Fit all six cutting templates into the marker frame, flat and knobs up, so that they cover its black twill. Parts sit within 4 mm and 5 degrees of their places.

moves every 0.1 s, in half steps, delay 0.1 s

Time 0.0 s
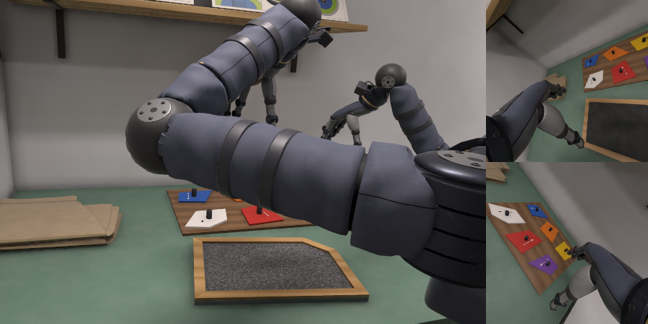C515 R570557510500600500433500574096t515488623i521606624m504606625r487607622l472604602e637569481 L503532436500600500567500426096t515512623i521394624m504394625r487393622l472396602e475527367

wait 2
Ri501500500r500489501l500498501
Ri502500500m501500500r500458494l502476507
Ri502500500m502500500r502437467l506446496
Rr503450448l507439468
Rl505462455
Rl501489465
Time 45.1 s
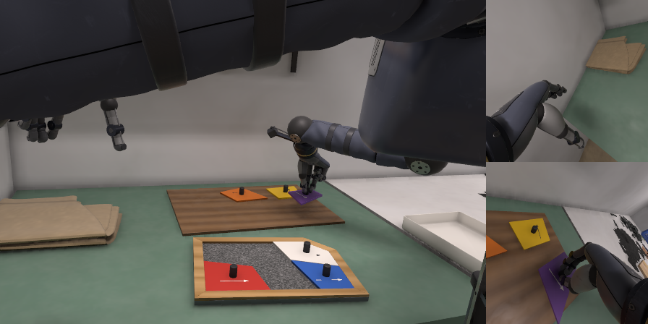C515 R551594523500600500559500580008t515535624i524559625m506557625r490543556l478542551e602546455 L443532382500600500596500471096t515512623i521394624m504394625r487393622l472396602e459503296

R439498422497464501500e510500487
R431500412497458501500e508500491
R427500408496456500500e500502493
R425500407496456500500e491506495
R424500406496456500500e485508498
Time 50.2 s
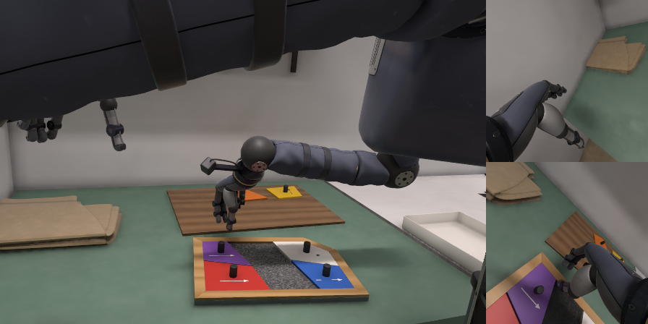C515 R494597465499600500461499592030t515525624i524569625m506569625r490540565l479539558e585553453 L443532382500600500596500471096t515512623i521394624m504394625r487393622l472396602e459503296

R515500628500536500500l500500501e485490526
R516500626500536500500e477492526
R516498626501538498500e471492529
R515498628503538499500e464490532
R515498628502536501500e460486532
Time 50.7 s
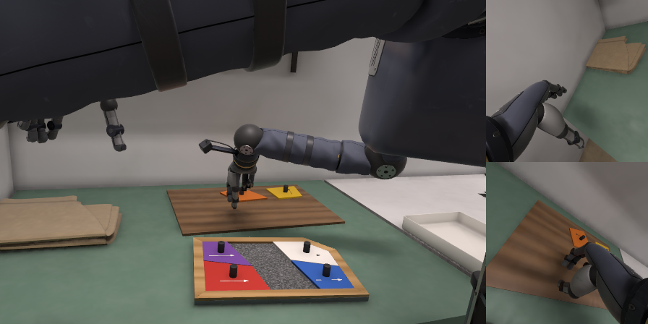C515 R498597500500600500494500600030t515525624i524569625m507569625r490540566l479539559e580551460 L443533382500600500596500471096t515512623i521394624m504394625r487393622l472396602e459503296

R515500628500536500500e454484533
R516498626500536500500e445480537
R515500619503534499500e442476538
R513500610503532499500
R511504588502526501500
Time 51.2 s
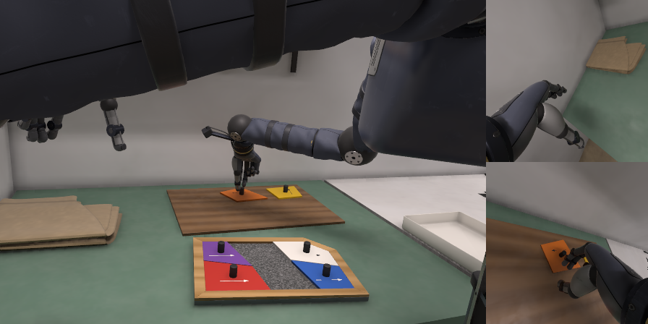C515 R502597534500600500527500596030t515525624i524569625m507569625r490540566l479539559e567546470 L443532382500600500596500471096t515512623i521394624m504394625r487393622l472396602e459503296

R507506562502518501500
R504504533501510498500
hold
hold
hold
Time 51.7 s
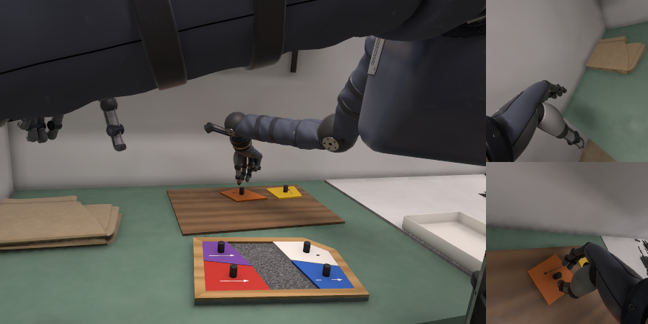C515 R504598548500600500542500591030t515525624i524569625m507569625r490540566l479539559e557541475 L443533382500600500596500471096t515512623i521394624m504394625r487393622l472396602e459503296

R501512498
R501526498t500502500i500497500m500498500
R501532498502500501500t501504500i500498500m500499500
R500532500t500502500i500498500m500498500
R500528500t500503500i500498500
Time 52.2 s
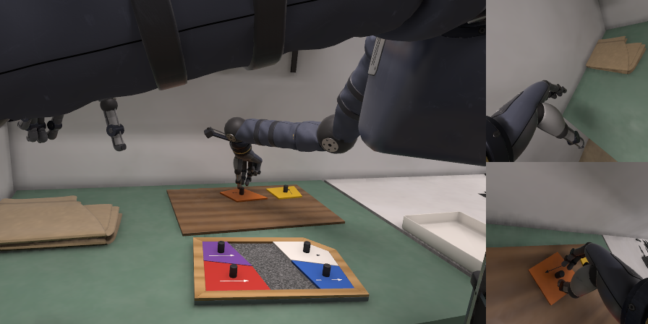C515 R504602548500600500542500591026t515526624i524567625m507568625r490540566l479539559e556542474 L443533382500600500596500471096t515512623i521394624m504394625r487393622l472396602e459503296

R500518500t500499500i500499500m500501500
R500508500m500500501
R500502500i500501500
Rm500499500
Rt500503500i500496500m500495499
Rt500510500i500495500m500494499
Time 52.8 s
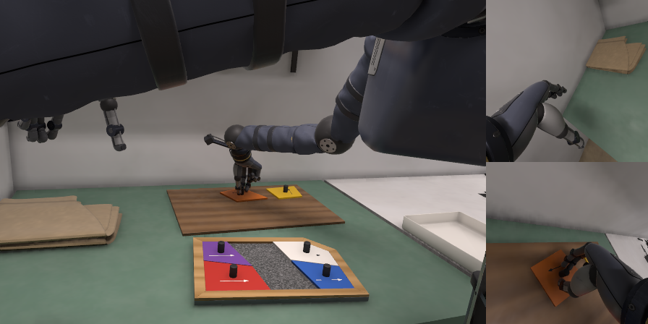C515 R504606548500600501541499591026t515527624i524567625m507567626r490540566l479539559e555542473 L443533382500600500596500471096t515512623i521394624m504394625r487393622l472396602e459503296

Ri500495500m500495500
Rt500503500i500495500m500496500
Rt500502500i500495500m500496500
Rt500503499i500498499m500499499
Rt501509498i499498499m499498499r500500497l500501498
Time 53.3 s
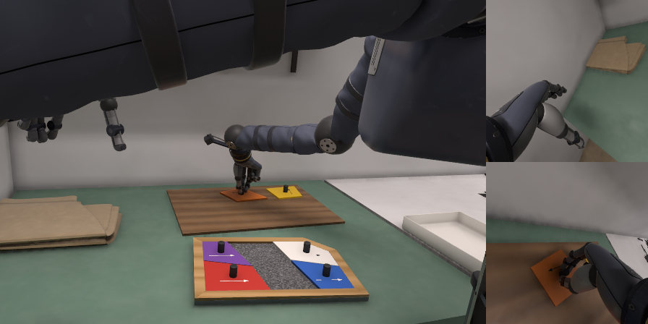C515 R504606548500600501541499591011t515534624i524560626m507560625r490540566l479539559e555542473 L443533382500600500596500471096t515512623i521394624m504394625r487393622l472396602e459503296

Rt501513495i499497498m499497498l501500497
Rt501511496i499496498r500500497l501500497
R500496500t501511497i499493498m500494498r500500497l501501498
R500492500t501510497r500500497l500500498
R500478500r500500497l500500498
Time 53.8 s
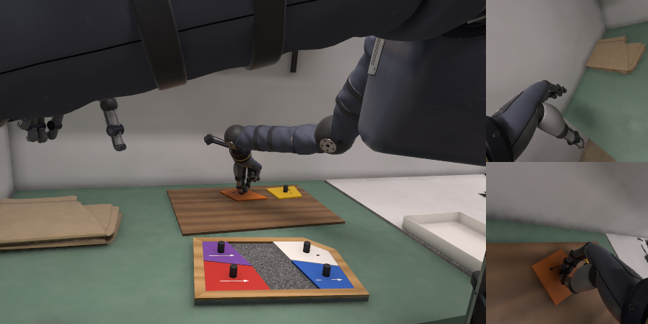C515 R504606548500600501541499591008t515537623i524560625m506560625r490540562l479540556e555542473 L443533382500600500596500471096t515512623i521394624m504394625r487393622l472396602e459503296

R501464498r500500497l500500498
R501454498
R502454501r500501497l500501498
R502462501
R500476500
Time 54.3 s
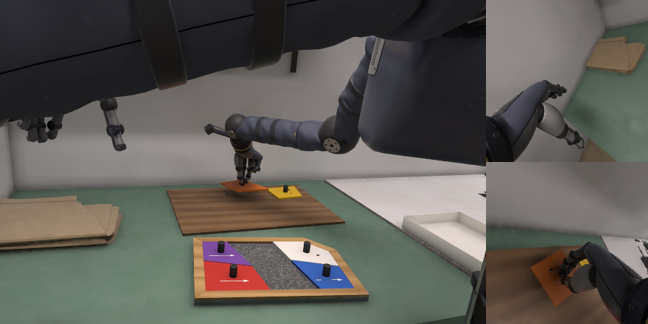C515 R504597548499600501541499591008t515537624i524560625m506560625r490541558l479540553e558542474 L443532382500600500596500471096t515512623i521394624m504394625r487393622l472396602e459503296

R498488499r499501499l500501499
hold
hold
Rr500501499
R501500498500498500500
R503500488500490500500
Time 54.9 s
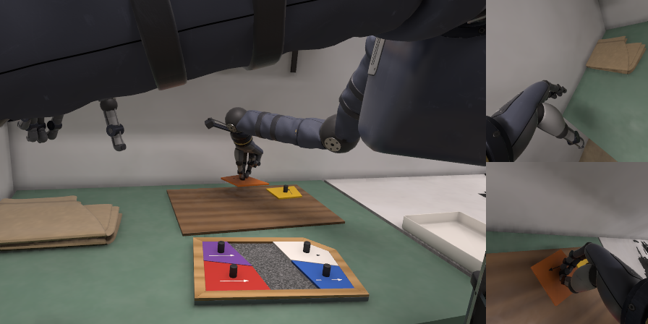C515 R504594548500600501541499591008t515537624i524560625m506560625r490542556l478542551e558541475 L443533382500600500596500471096t515512623i521394624m504394625r487393622l472396602e459503296

R504500477500480500500
R505498464500470500500
R507498453499460502500e572508492
R509498442501452503500e587502494
R510500436501446503500
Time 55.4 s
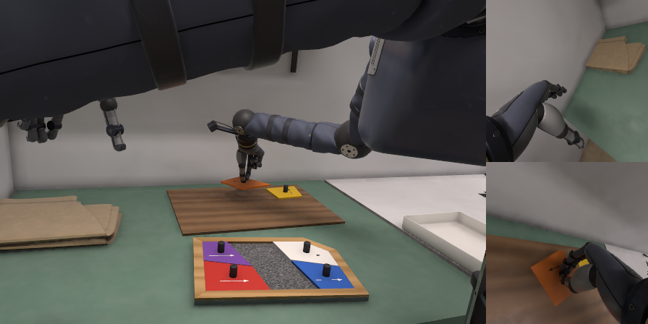C515 R505594541499600501520500598008t515537624i524560625m506560625r490543556l478542551e570544473 L443533382500600500596500471096t515512623i521394624m504394625r487393622l472396602e459503296

R510500432499442502500
R509498431499442502500
R509500431499442502500
R508500432499440502500
R508500432496440502500
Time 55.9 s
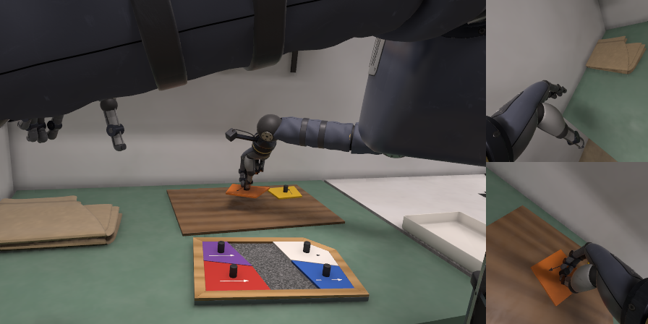C515 R508594522498600500468499595008t515537624i524560625m506560625r490543556l478542551e593540471 L443532382500600500596500471096t515512623i521394624m504394625r487393622l472396602e459503296

R509500433496442502500e559448521
R509498433499442502500e551442528
R508498432499442502500
R509500431497442501500
R510500432497440501500
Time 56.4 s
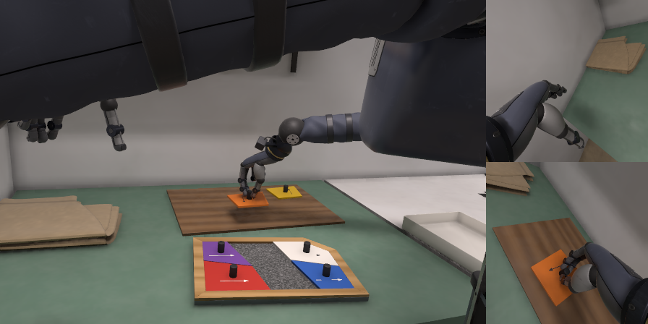C515 R510594504497600498423499564008t515537624i524560625m506560625r490543556l478542551e608527477 L443533382500600500596500471096t515512623i521394624m504394625r487393622l472396602e459503296

R509500433497440501500
R507500434496442502500
R507500434496442500500
R506500431496442500500
R506498431497440501500
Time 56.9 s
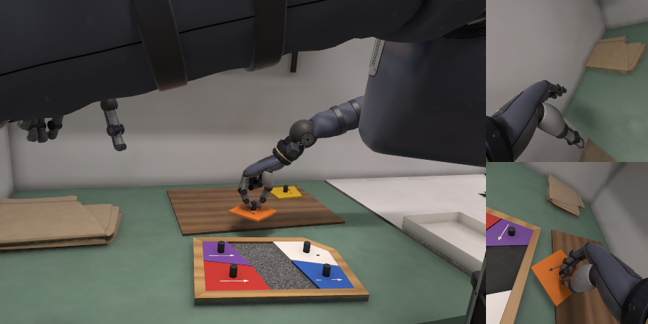C515 R512594485499600494401500514008t515537624i524560625m506560625r490543556l478542551e606507490 L443532382500600500596500471096t515512623i521394624m504394625r487393622l472396602e459503296

R507498434497442501500
R509498442498444499500
R509498445498446499500
R507500441498446499500
R507502434497446501500
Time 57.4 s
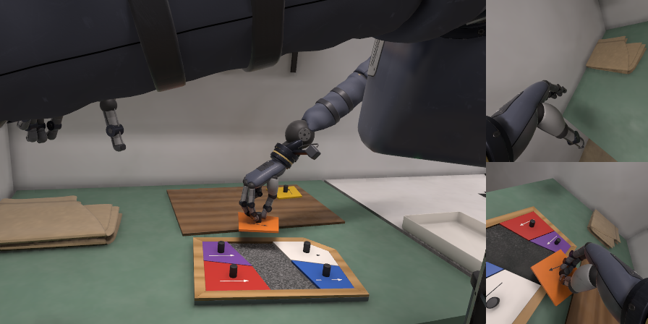C515 R515594467503600493408500461008t515537624i524560625m506560625r490543556l478542551e592495500 L443533382500600500596500471096t515512623i521394624m504394625r487393622l472396602e459503296

R505508440497450501500
R504514451498458499500
R502522466500470500500
R502530480500482500500
R502522492
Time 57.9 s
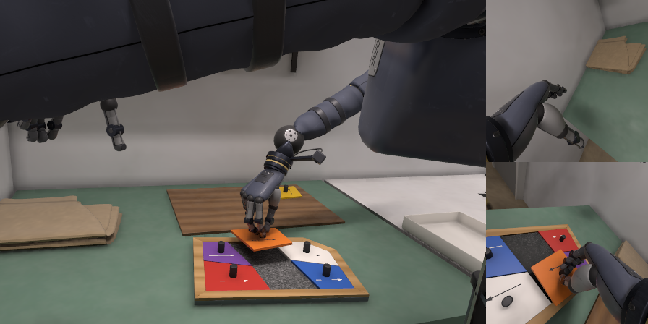C515 R516597453506600494431500428008t515537624i524560625m506560625r490543556l478542551e590507497 L443533382500600500596500471096t515512623i521394624m504394625r487393622l472396602e459503296

R499508497500498500500
hold
hold
R498500503
R495502504
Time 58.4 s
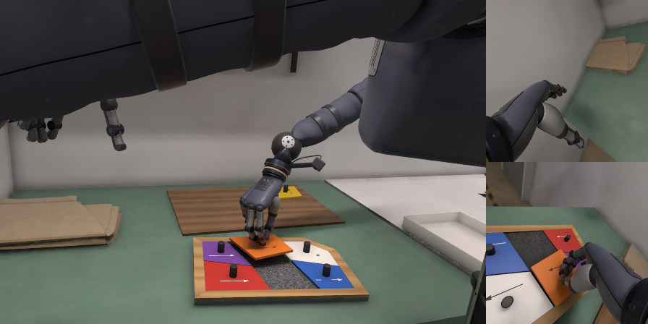C515 R516600452507600494434500425008t515537624i524560625m506560625r490543556l478542551e590510496 L443533382500600500596500471096t515512623i521394624m504394625r487393622l472396602e459503296

R496506502498502499500
R500508500
R500508500500500500500
R500506500
R495504501
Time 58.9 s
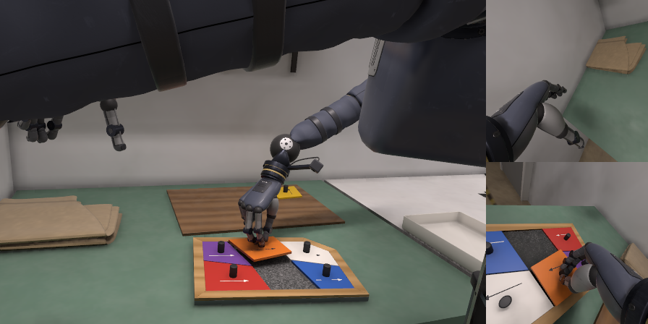C515 R516602452507600493433500426008t515537624i524560625m506560625r490543556l478542551e589512495 L443533382500600500596500471096t515512623i521394624m504394625r487393622l472396602e459503296

R491502504
R493504503502500504500
R500506500503500507500
R502508501504500509500
R502510501504500509500
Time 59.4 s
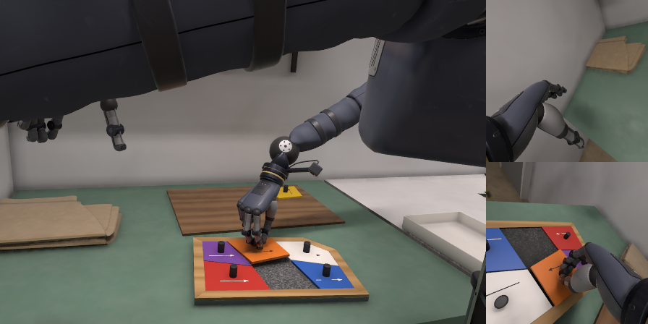C515 R515603452505600494434499425008t515537624i524560625m506559625r490543556l478542551e589513495 L443532382500600500596500471096t515512623i521394624m504394625r487393622l472396602e459503296

R502508501505500508500
R502506501503500507500t499510497i498493497m500496498
R500504500
hold
hold
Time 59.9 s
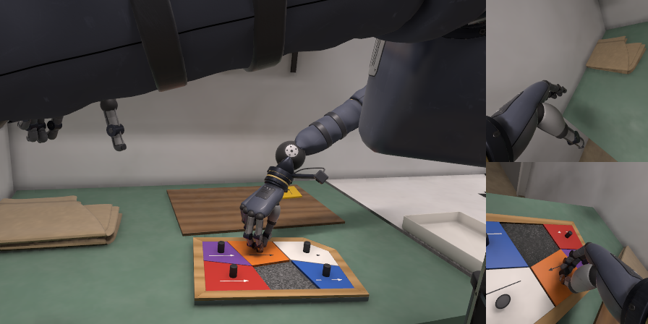C515 R515605452499600497434497425008t515537624i524560625m506559625r490543556l478542551e591513494 L443532382500600500596500471096t515512623i521394624m504394625r487393622l472396602e459503296

Rt500508498i499495499m500497499
Rt500503499i500498499m500499499
Rt500499500i500501500m500501500
Rt500498500i500502500m500502500
Rt500498500i500502500m500502500
hold
R502496501t500497500i500503500m500503500
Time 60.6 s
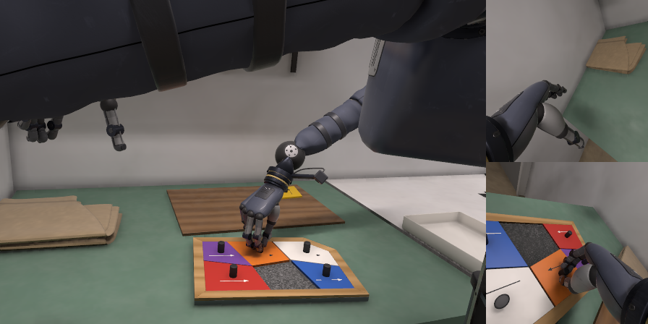C515 R515605452499600497434497425013t515534624i524562625m506561625r490543556l478542551e591513494 L443533382500600500596500471096t515512623i521394624m504394625r487393622l472396602e459503296

R502478501503502499500t500491500i500507500m500507500r500500503l500499501
R502458508505508499500i500507500r500499504l501498505
R511458544505528499500i500504500m500505501r500498507l500499504
R520470580503548499500t500497500r500499504l500499503
R521486578500548500500r500501503l500500502
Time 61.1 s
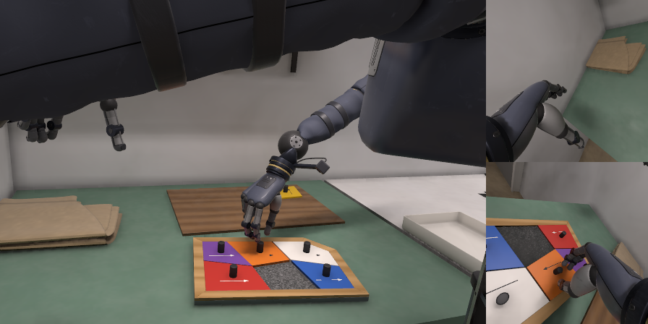C515 R516599457499600500427500432028t515526624i524570625m506568625r490541561l478540555e592504498 L443533382500600500596500471096t515512623i521394624m504394625r487393622l472396602e459503296

R517496561500538500500r500500502
R513500552501532498500r500500502l501500502
R513500549500530500500
R514500548500530500500r500500502l500500502
R512500547500530500500
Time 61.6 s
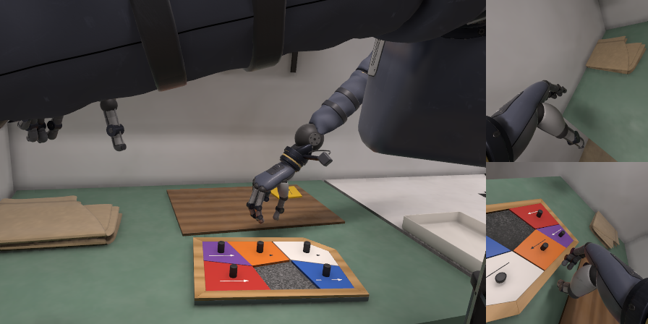C515 R520597474500600500407500462030t515525624i524570625m506569625r490541564l479540558e593490501 L443533382500600500596500471096t515512623i521394624m504394625r487393622l472396602e459503296

R514500548500530500500r500499501l500500501
R513500549500528500500
R514500548501528498500e536512482
R511500548501530498500e541518478
R518500571502546501500e558532465
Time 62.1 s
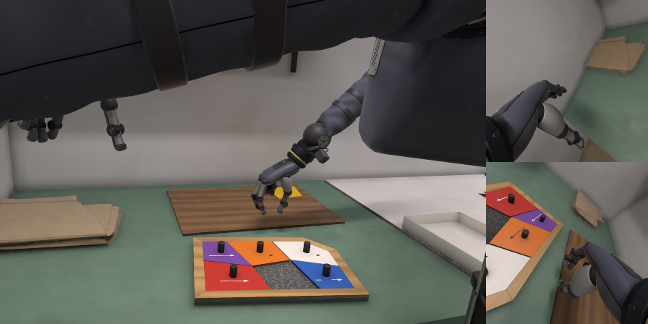C515 R524596487500600500401500488030t515525624i524570625m506569625r490540566l478540559e601490497 L443532382500600500596500471096t515512623i521394624m504394625r487393622l472396602e459503296

R527500602502564501500e571554447
R533500620500572500500e567568438
R532498622500574500500e549576438
R531500621500576500500e527582444
R530500622500576500500e504582454
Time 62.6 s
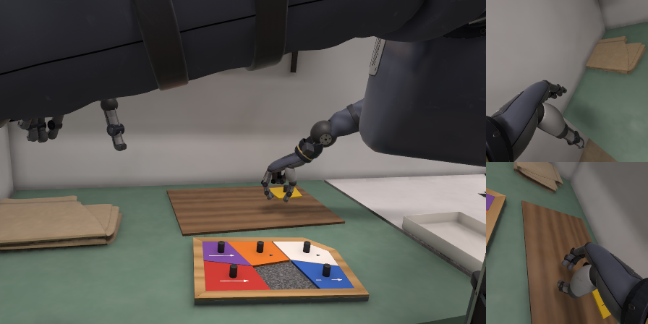C515 R531596513500600500410500544030t515525624i524570625m506569625r490540566l478540559e616504485 L443532382500600500596500471096t515512623i521394624m504394625r487393622l472396602e459503296

R530500622502576501500e483578466
R530500622503576499500
R526500616501572498500
R524502608501566498500
R519504588503556499500
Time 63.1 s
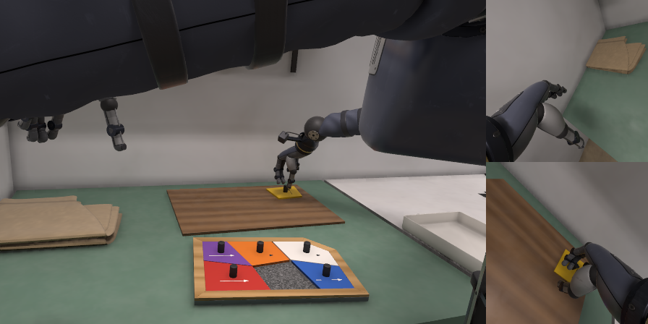C515 R539596546499600500460500591030t515525624i524570625m506569625r490540566l478540559e611522478 L443532382500600500596500471096t515512623i521394624m504394625r487393622l472396602e459503296

R514506566503542499500
R507504539501524498500
hold
hold
R498498499
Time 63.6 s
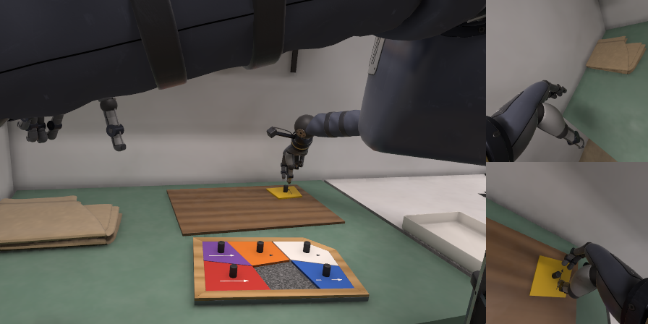C515 R543598561500600500491500600030t515525624i524570625m506569625r490540566l478540559e600528480 L443533382500600500596500471096t515512623i521394624m504394625r487393622l472396602e459503296

hold
hold
hold
R497498501
hold
hold
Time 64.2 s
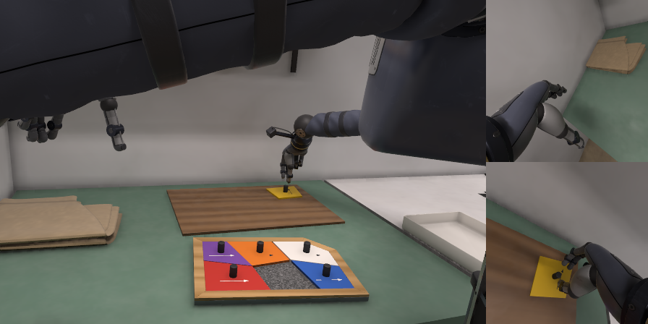C515 R542597561500600500491500600030t515525624i524570625m506569625r490540566l478540559e599528481 L443532382500600500596500471096t515512623i521394624m504394625r487393622l472396602e459503296

hold
R501512498
R501526498499500502500t500502500i500497500m500498500
R500534500t500504499i499498500m500498499
R499534502t500502500i500498500m500498500
R500528500t500503500i500499500m500498500
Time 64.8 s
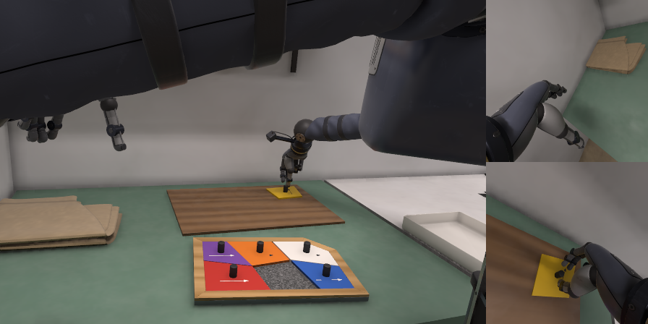C515 R542602561499600500491500600027t515526624i524568625m506568625r490540566l478540559e598530480 L443532382500600500596500471096t515512623i521394624m504394625r487393622l472396602e459503296

R499520497t500500501m500499500
Rt500503500i500498500m500498500
R500502500t500499500i500500501m500501500
Ri500501500m500501500
Rt500504500i500495500m500495500
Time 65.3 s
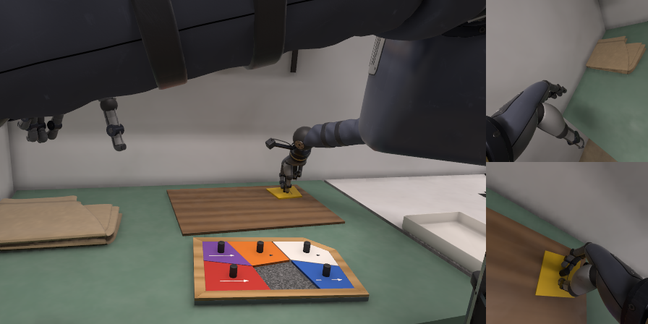C515 R542607561499600500491500600023t515528624i524567626m506566625r490540566l478540559e595532479 L443532382500600500596500471096t515512623i521394624m504394625r487393622l472396602e459503296

Rt500504500i500494499m500495500
Rt500504500m500495500
Rt500504500i500495500m500495500
hold
Rt500504500
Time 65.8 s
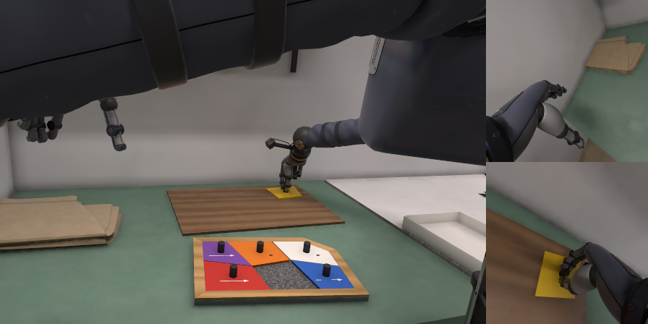C515 R542607561499600500491500600012t515533624i524560625m506560625r490540566l478540559e595532479 L443532382500600500596500471096t515512623i521394624m504394625r487393622l472396602e459503296

Rt500503499i499499499m500499499
Rt501508497i499497498m500497498r500500497l501500498
Rt501512496i499495498m500495497
Rt501511496r500500497l501500497
R500498500m500494498r500500497e504494505
R500494500i499494498r500500497l500500498
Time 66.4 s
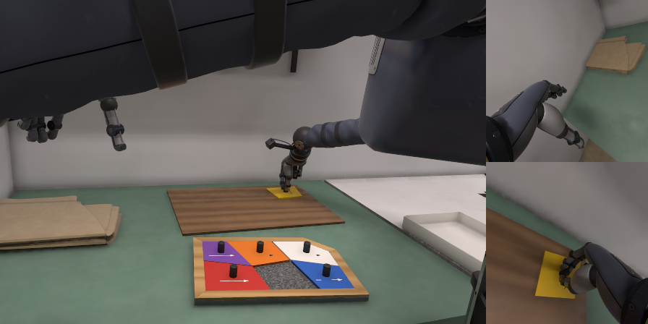C515 R542607561499600500491500600008t515535624i524559625m506558625r490540563l479540556e595532479 L443533382500600500596500471096t515512623i521394624m504394625r487393622l472396602e459503296

R500484500r500500497l500500498
R501470498r500500497l500501498
R501458498
R500452500r500501497l500501498
R500458500
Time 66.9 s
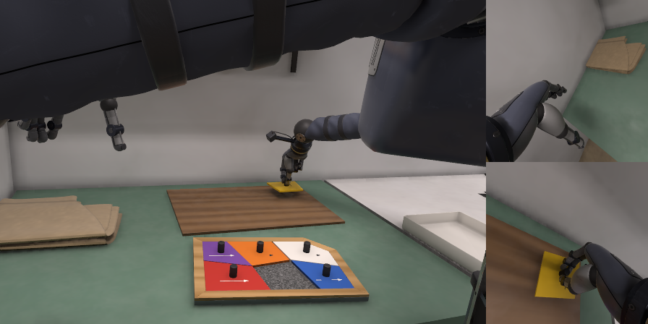C515 R542600561499600500491500600008t515535623i524558625m507558625r490540559l479541554e599529480 L443532382500600500596500471096t515512623i521394624m504394625r487393622l472396602e459503296

R500470500
R500482500r500501499l500501498
R500492500
hold
Rm499494497r499502499
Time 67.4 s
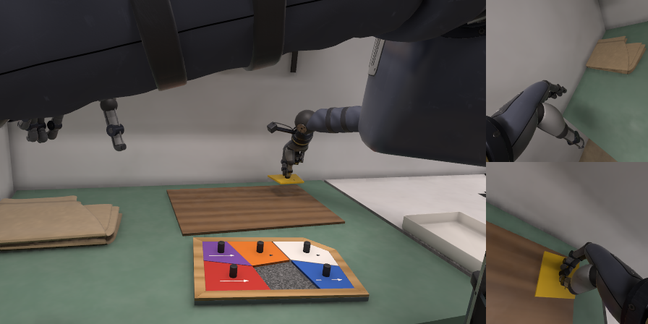C515 R542594561499600500491500600008t515535623i524558625m507558625r490541556l478542551e601526481 L443533382500600500596500471096t515512623i521394624m504394625r487393622l472396602e459503296

hold
R499498495500494500500
R499498486500486500500
R496498475500474500500
R496500463500464500500
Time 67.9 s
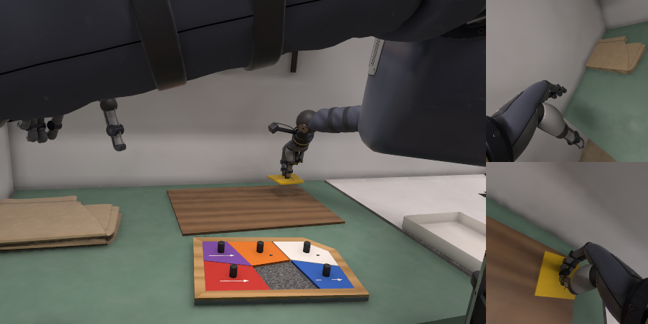C515 R542594559500600500483500599008t515535623i524558625m506558625r490543556l478542550e603526481 L443533382500600500596500471096t515512623i521394624m504394625r487393622l472396602e459503296

R494500455500454500500
R494500448500448500500e542454504
R493498442499442502500
R494500440497440501500
R494500440497440501500
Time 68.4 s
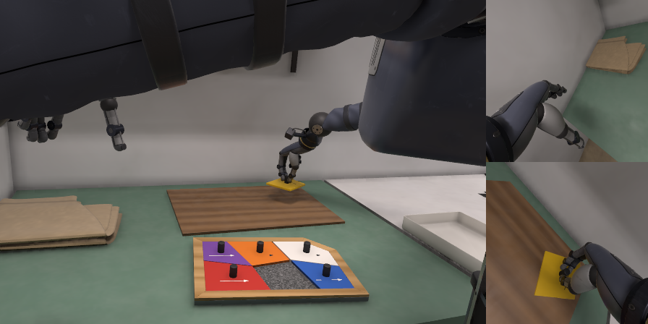C515 R540594546500600500440500580008t515535623i524558625m506558625r490543556l478542550e613516481 L443532382500600500596500471096t515512623i521394624m504394625r487393622l472396602e459503296

R494500440498440499500e510450518
R493500442498442499500e514484497
R491498441497440501500e514518480
R492498439497440501500e511526478
R492500439499440502500
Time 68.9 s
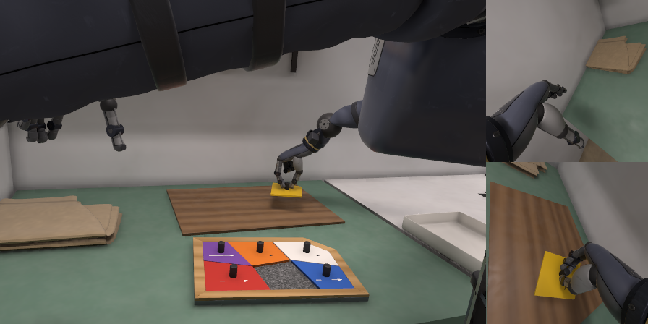C515 R539594530501600499407502537008t515535623i524558625m506558625r490543556l478542550e617507483 L443533382500600500596500471096t515512623i521394624m504394625r487393622l472396602e459503296

R491500441500440500500
R491500441498438499500
R492498439498438499500
R494500440498440499500
R494500440498440499500
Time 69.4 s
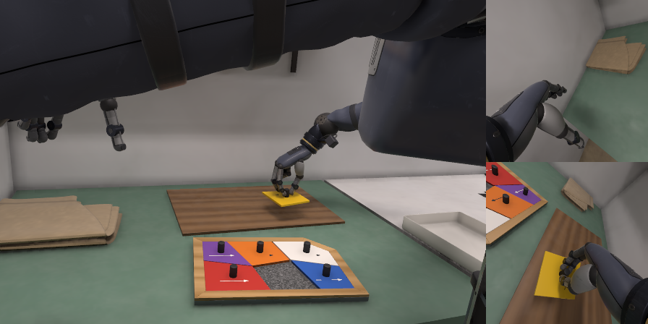C515 R536594514502600500402502481008t515535623i524558625m506558625r490543556l478542550e617512480 L443533382500600500596500471096t515512623i521394624m504394625r487393622l472396602e459503296

R491500441498440499500e480496518
R491498441498440499500t500510497e478492522
R493498442498442499500e475494522
R493500442498442499500e473494521
R492500439498440499500
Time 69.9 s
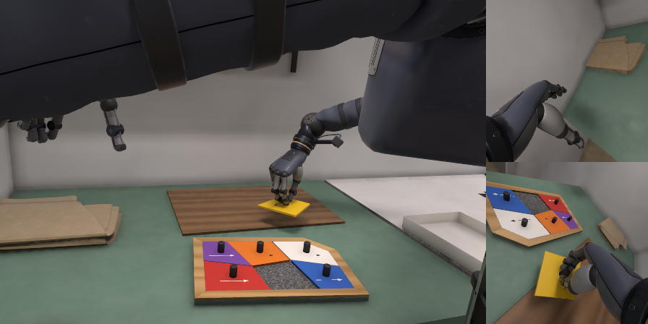C515 R534594498503600500427503432008t515535623i524558625m506558625r490543556l478542550e612511485 L443533382500600500596500471096t515512623i521394624m504394625r487393622l472396602e459503296

R494498440500440500500
R493498442500442500500
R493498442501442498500
R492500439499440497500
R492500439498440499500
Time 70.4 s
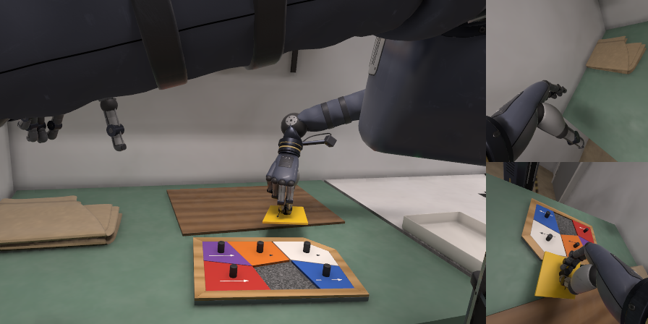C515 R533594482503600503475504403008t515535623i524558625m506558625r490543556l478542550e603511490 L443533382500600500596500471096t515512623i521394624m504394625r487393622l472396602e459503296

R493498442500442500500
R494498440500442500500
R492500439498442499500
R491500441500442500500
R491498441500440500500e453536493
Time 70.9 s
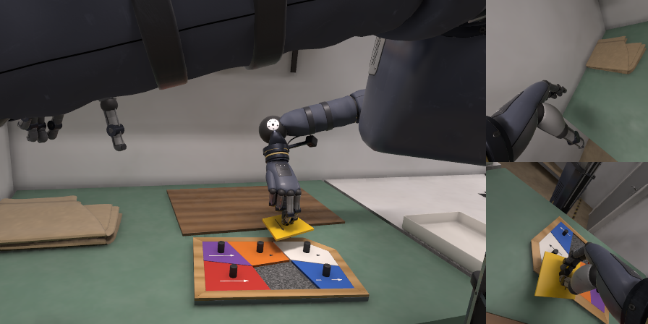C515 R530594466502600504530503405008t515535623i524558625m506558625r490543556l478542550e592518491 L443532382500600500596500471096t515512623i521394624m504394625r487393622l472396602e459503296

R494498440501440498500e451536492
R494498440501442498500
R494500440500442500500
R494500440500442500500
R492500439500440500500e436526485
